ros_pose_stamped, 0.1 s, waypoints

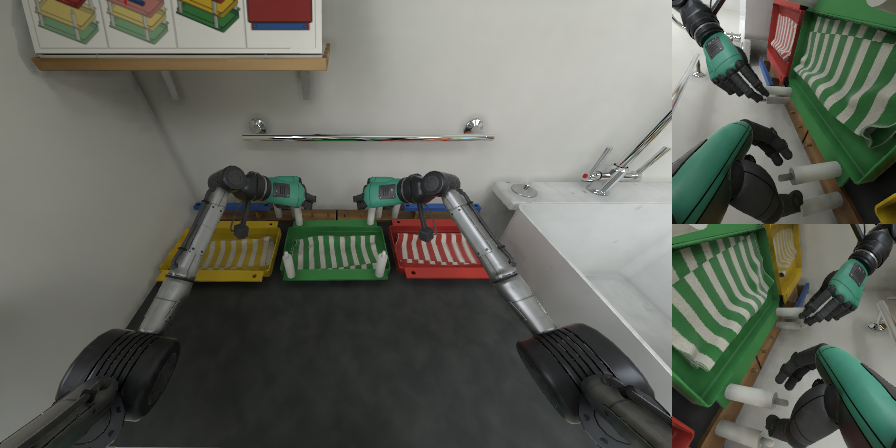R 680 -104 108, 70 1 -71, 0 100 2, 37, tips 14 20 124, 24 73 125, 7 73 125, -10 40 66, -21 39 60. L 678 112 106, 66 -2 -75, 0 100 -3, 38, tips 15 -21 125, 24 -73 125, 7 -73 125, -10 -41 66, -22 -39 60. Base. Head 0 33. Camera 168 0 511, 73 0 -69, 0 -100 0
right_pose: {position: {x: 0.6800, y: -0.1037, z: 0.1081}, orientation: {x: 0.004, y: 0.925, z: 0.007, w: 0.379}}
right_gripper: {position: 0.0374}
right_thumb: {thumb_x: 0.0144, thumb_y: 0.0204, thumb_z: 0.1242}
right_index: {index_x: 0.0240, index_y: 0.0728, index_z: 0.1254}
right_middle: {middle_x: 0.0067, middle_y: 0.0728, middle_z: 0.1253}
right_ring: {ring_x: -0.0099, ring_y: 0.0399, ring_z: 0.0665}
right_little: {little_x: -0.0210, little_y: 0.0388, little_z: 0.0599}
left_pose: {position: {x: 0.6784, y: 0.1125, z: 0.1065}, orientation: {x: -0.006, y: 0.935, z: -0.013, w: 0.354}}
left_gripper: {position: 0.0378}
left_thumb: {thumb_x: 0.0153, thumb_y: -0.0205, thumb_z: 0.1246}
left_index: {index_x: 0.0238, index_y: -0.0731, index_z: 0.1250}
left_middle: {middle_x: 0.0066, middle_y: -0.0735, middle_z: 0.1250}
left_ring: {ring_x: -0.0100, ring_y: -0.0406, ring_z: 0.0664}
left_little: {little_x: -0.0216, little_y: -0.0389, little_z: 0.0595}
base: {forward: 0.0000, left: 0.0000, turn_left: 0.000}
head: {pan: 0.001, tilt: 0.574}

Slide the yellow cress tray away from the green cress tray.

right_pose: {position: {x: 0.6700, y: -0.1037, z: 0.1381}, orientation: {x: 0.003, y: 0.923, z: 0.005, w: 0.386}}
right_gripper: {position: 0.0413}
right_thumb: {thumb_x: 0.0154, thumb_y: 0.0174, thumb_z: 0.1243}
right_index: {index_x: 0.0240, index_y: 0.0758, index_z: 0.1253}
right_middle: {middle_x: 0.0067, middle_y: 0.0759, middle_z: 0.1253}
right_ring: {ring_x: -0.0100, ring_y: 0.0399, ring_z: 0.0664}
right_little: {little_x: -0.0208, little_y: 0.0387, little_z: 0.0599}
left_pose: {position: {x: 0.6684, y: 0.1125, z: 0.1365}, orientation: {x: -0.006, y: 0.935, z: -0.011, w: 0.356}}
left_gripper: {position: 0.0417}
left_thumb: {thumb_x: 0.0153, thumb_y: -0.0175, thumb_z: 0.1246}
left_index: {index_x: 0.0238, index_y: -0.0761, index_z: 0.1250}
left_middle: {middle_x: 0.0066, middle_y: -0.0765, middle_z: 0.1250}
left_ring: {ring_x: -0.0100, ring_y: -0.0406, ring_z: 0.0665}
left_little: {little_x: -0.0213, little_y: -0.0388, little_z: 0.0595}
base: {forward: 0.0000, left: -0.0002, turn_left: -0.001}
head: {pan: 0.007, tilt: 0.576}
